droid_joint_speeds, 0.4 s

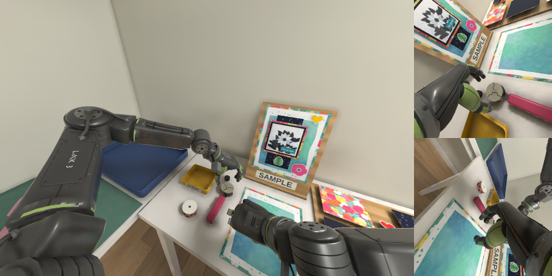R joints 104 24 -104 136 -134 56 -145, 342 41 75, 49 -3 -87, 7 100 0, 42, tips 15 18 125, 24 75 126, 6 75 125, -10 41 66, -21 39 59. L joints 114 50 -122 109 93 -36 11, 493 153 61, 1 0 -100, -69 72 -1, 67, tips 15 -6 124, 24 -87 125, 6 -87 125, -10 -40 66, -22 -39 60. Torso joints 303. Base. Camera 101 43 495, 76 40 -51, 47 -88 0

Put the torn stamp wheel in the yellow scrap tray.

[0.00, 0.00, 0.00, 0.00, 0.00, 0.00, 0.00, 0.55, 0.000, 0.000, 0.000, 0.000, 0.000, 0.000, 0.000, 0.000, 0.000, 0.000, 0.000, 0.000, 0.000, 0.000, 0.000, -0.01, 0.03, 0.02, 0.07, 0.01, 0.00, -0.08, 0.31, 0.000, 0.000, 0.000, 0.000, 0.000, 0.000, 0.000, 0.000, 0.000, 0.000, 0.000, 0.000, 0.000, 0.000, 0.000, 0.000, 0.000, 0.000, 0.000]
